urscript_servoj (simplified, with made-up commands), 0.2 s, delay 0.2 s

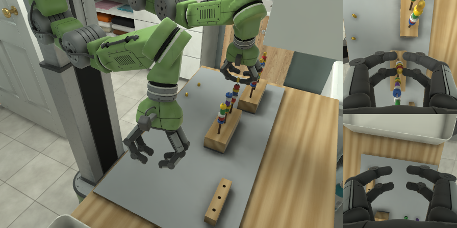R joints 14 -12 85 42 112 134 -80, 513 -387 208, 6 -33 -94, -98 -18 0, 24, tips 18 -21 130, 18 20 131, -18 20 130, -18 -20 130. L joints -23 21 58 30 101 150 -45, 573 59 194, 0 29 -96, 100 0 0, 8, tips 18 12 131, 18 -12 130, -18 -12 130, -18 12 130. Torso joints 795. Base. Camera 713 -689 649, -36 68 -64, 88 47 0
right: servoj([0.2462, -0.2138, 1.4823, 0.7343, 1.9536, 2.3305, -1.3972])
right: rq_move(206)
right: set_thumb([0.018, -0.021, 0.130])
right: set_index([0.018, 0.020, 0.131])
right: set_middle([-0.018, 0.020, 0.130])
right: set_ring([-0.018, -0.020, 0.130])
left: servoj([-0.4062, 0.3633, 1.0062, 0.5168, 1.7595, 2.6253, -0.7864])
left: rq_move(238)
left: set_thumb([0.018, 0.012, 0.131])
left: set_index([0.018, -0.012, 0.130])
left: set_middle([-0.018, -0.012, 0.130])
left: set_ring([-0.018, 0.012, 0.130])
set_torso([0.795])
set_base([0.000, 0.000, 0.0000])

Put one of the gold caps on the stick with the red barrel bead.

right: set_index([0.018, 0.020, 0.130])
left: servoj([-0.4067, 0.3617, 0.9998, 0.5217, 1.7628, 2.6210, -0.7823])
left: rq_move(221)
left: set_thumb([0.018, 0.016, 0.131])
left: set_index([0.018, -0.017, 0.130])
left: set_middle([-0.018, -0.013, 0.128])
left: set_ring([-0.018, 0.014, 0.128])
set_base([0.000, 0.000, -0.0001])
